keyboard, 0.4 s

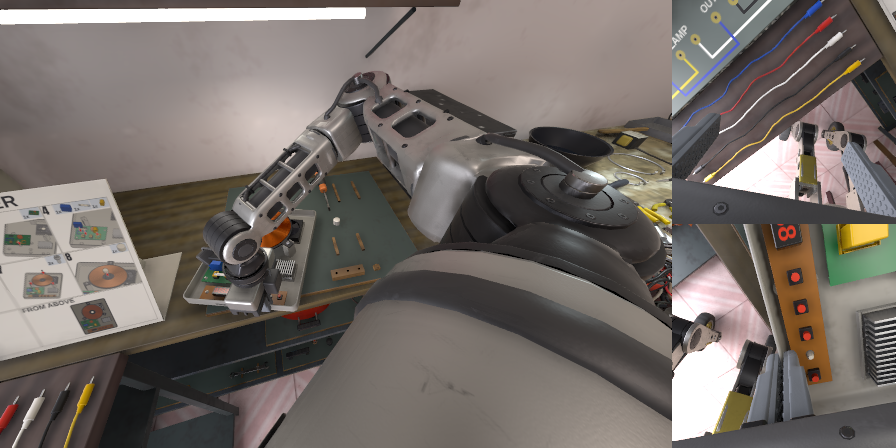R -145 447 212, 0 100 0, 8 0 100, 3. L -468 208 -91, 0 100 0, 62 0 79, 110. Base. Head -52 45. Camera 1289, 0 71 71, 100 0 0

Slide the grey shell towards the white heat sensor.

R> r9
